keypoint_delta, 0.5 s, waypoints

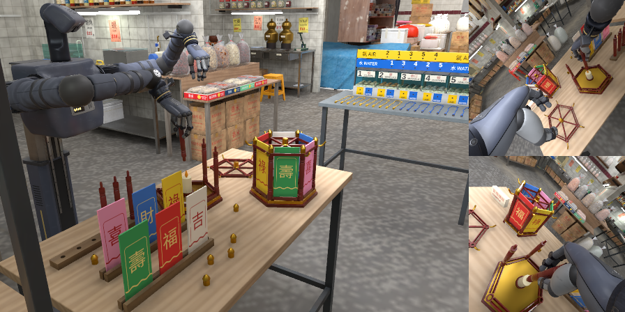R -191 397 1339, 0 100 0, 93 0 -38, 11, tips 15 30 125, 24 54 125, 6 57 126, -10 41 60, -22 40 54. L -161 240 1657, 0 100 0, -62 0 79, 40, tips 15 -19 125, 24 -75 126, 6 -74 125, -10 -40 66, -22 -39 59. Base. Camera 652, 0 34 94, 100 1 0

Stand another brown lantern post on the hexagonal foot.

R461552573510500497490500505t499507498i499497499m501496498r500500500l500500500 L499500500t500500500i500500500m500500500r500500499l500500500 B500500500
